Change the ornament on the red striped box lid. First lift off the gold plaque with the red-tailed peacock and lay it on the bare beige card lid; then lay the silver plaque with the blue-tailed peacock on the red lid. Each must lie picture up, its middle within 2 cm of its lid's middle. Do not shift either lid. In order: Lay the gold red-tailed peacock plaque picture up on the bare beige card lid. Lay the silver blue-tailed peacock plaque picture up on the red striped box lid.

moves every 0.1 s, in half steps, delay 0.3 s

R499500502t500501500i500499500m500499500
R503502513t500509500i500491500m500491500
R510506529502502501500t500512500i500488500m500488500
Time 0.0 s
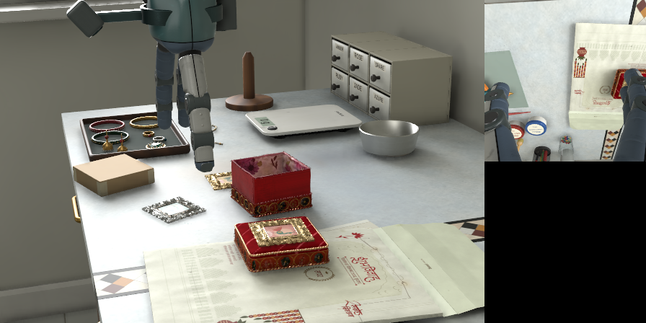C519 R491545406500600500473500596106t500437622i510562623m490562623e449449414

R517512549t500511500i500489500m500489500
R524520566501502498500t500509499i500491499m500491499
R530528578501502498500i500497499m500497499
R533534586500504500500t500499500i500497500m500497500
R534540589500504500500t500499500i500499500m500499500
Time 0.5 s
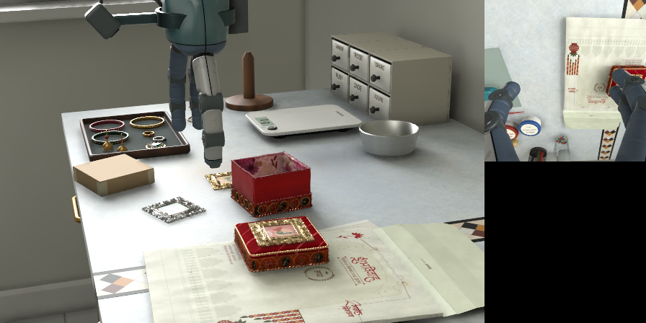C519 R493546411499600501474499597089t500447623i510551624m490551624e453450417

R532544588t500501500
R532546585501504498500t500502500i500497500m500497500
R532550585t500509501i500492501m500492501
R530552581501504498500t500503500i500497500m500497500
R527552575t500500499i500502500m500502500
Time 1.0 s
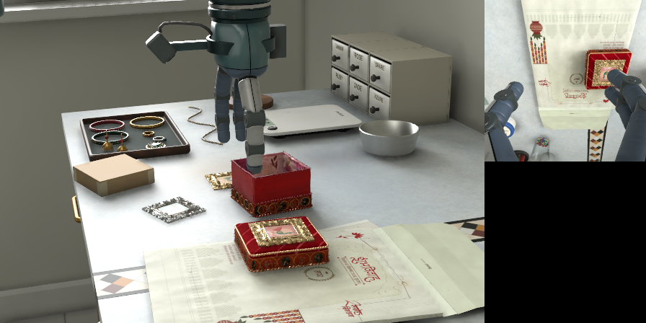C519 R503558436499600501477499597080t500452622i510546623m490546623e467455429

R523548564500504500500t500497499
R518542551
R514534537501502498500
R508526525
R504516514
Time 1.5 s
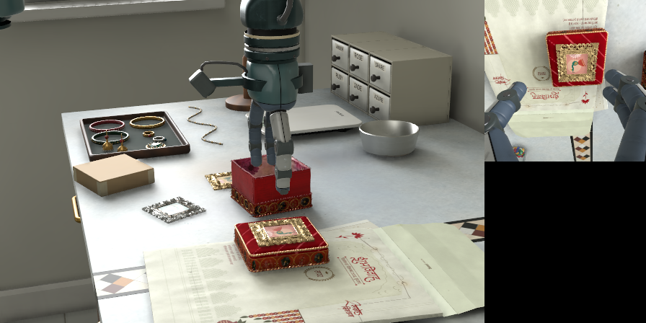C519 R511572457499600501481499598077t500454622i510545623m490545623e481465445

hold
hold
hold
hold
hold
hold
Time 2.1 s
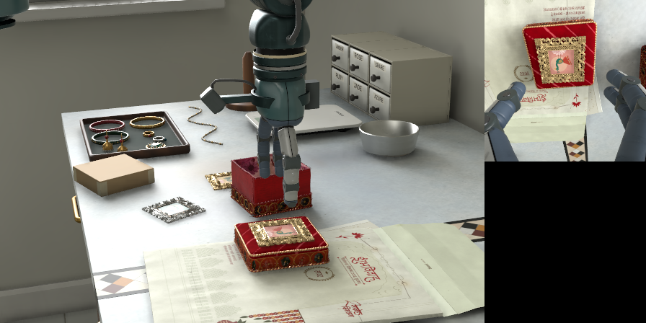C519 R513577462500600501481499598078t500453622i510546623m490546623e485471451

R498498496
hold
R498498499
hold
R498500499
R497510497
R495524496t500508500i500496500m500496500
R495538496
R495546496t500506500i500496500m500496500
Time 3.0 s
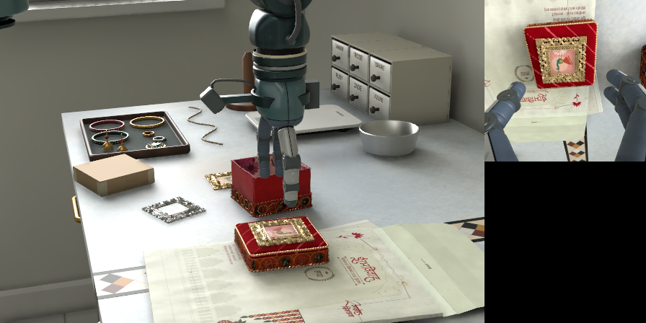C519 R513577461500600501481499598078t500453622i510546623m490546623e485471450

R497542497i500495500m500495500
R497532497
R498518499i500495500m500495500
R498508499t500501500i500497500m500497500
Rt500502500
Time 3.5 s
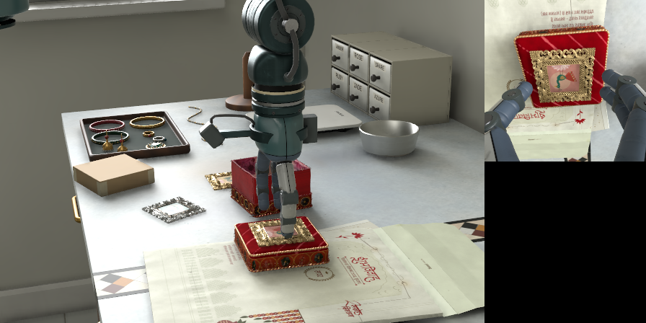C519 R512587461500600501481499598066t500460622i510541623m490541623e489478452

R498500499t500503500i500496500m500496500
Rt500502500
Rt500510500i500488500m500488500
Rt500512500i500488500m500488500
Rt500501500i500499500m500499500
Rt500507499i500495499m500495499
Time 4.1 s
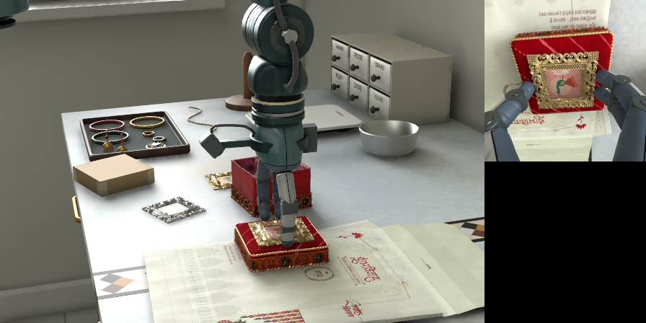C519 R512589461500600501481499598059t500462622i510535623m490535623e490480452

Rt500508499i500495499m500495499
Rt500510499i500492499m500492499
Rt500511498
Rt500512498i500491498m500491498
Ri500490498m500490498
Rt500514497i500489498m500489498
R498498499
R498492499t500516496i500488497m500488497
R498482499
R498464499500498500500t500518496i500486497m500486497
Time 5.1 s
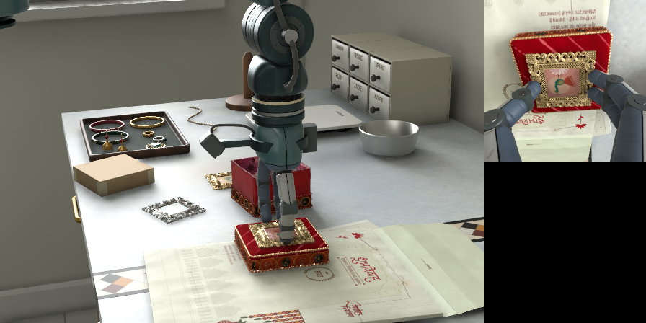C519 R512589461500600501481499598046t500469622i510529623m490529623e490480452

R492452504500496500500
R473452527500494500500t500519495i500485496m500485496
R454458550500492500500
R443470567500488500500
R435480574500488500500
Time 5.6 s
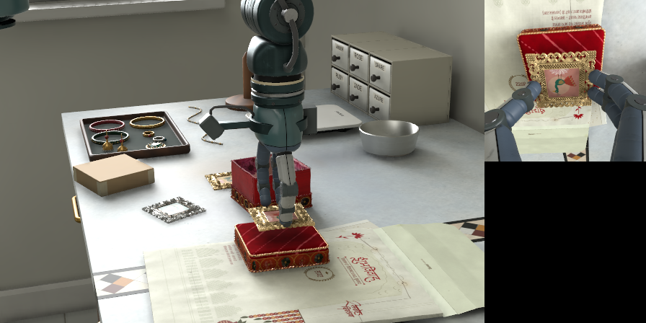C519 R512582461500600501480499598046t500469622i510529623m490529623e487474451

R431488576500488500500
R431492576502486501500
R431496576502484501500
R431498576500486500500
R431498576500486500500
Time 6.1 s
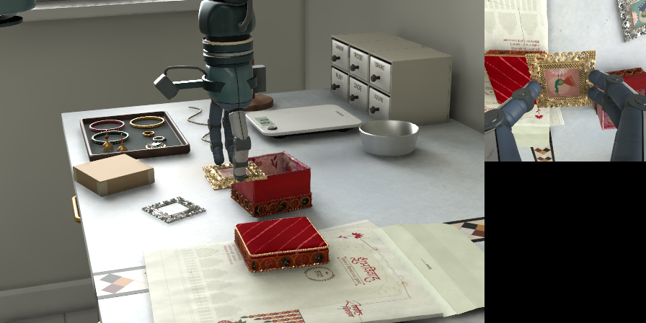C519 R497575479500600501471499596046t500469622i510529623m490529623e477466464

R431500576502484501500
R433502574502484501500
R433504574500486500500
R433504574500486500500
R433506574502486501500
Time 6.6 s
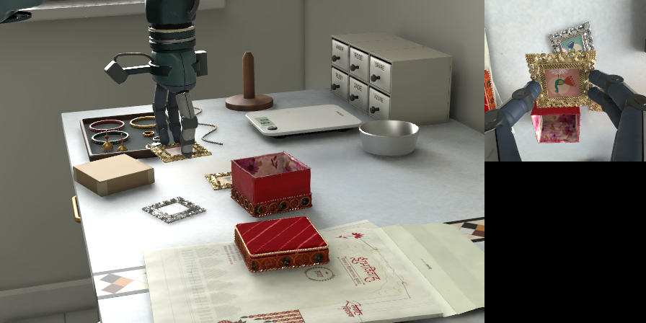C519 R478575500500600501457499590046t500469622i510529623m490529623e466465481

R435510571502486501500
R440510565500488500500
R449512554500490500500
R459512544502492501500
R472514529502494501500
